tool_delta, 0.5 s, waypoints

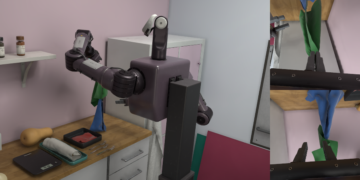R -66 612 1849, -81 27 51, -53 0 -85, 40. L -214 386 1861, 31 71 63, -77 -19 60, 2. Base. Camera 1708, 2 27 96, 100 -6 0

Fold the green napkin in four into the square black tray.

R500500500 L505505502510500520501 B500500500
